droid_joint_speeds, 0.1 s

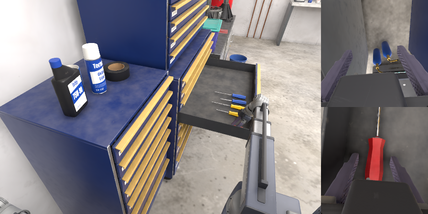R joints 91 86 90 23 -92 -95, 129 -740 18, 39 3 -92, 7 -100 0, 56. L joints 0 156 186 0 -90 0, 792 170 0, 0 0 -100, 0 -100 0, 80. Torso joints 499. Camera 220 242 849, 29 -74 -61, -93 -37 0

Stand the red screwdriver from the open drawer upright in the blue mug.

[0.00, 0.000, 0.000, 0.00, 0.00, 0.00, 0.80, 0.00, 0.000, 0.000, 0.00, 0.00, 0.00, 0.00, 0.000]
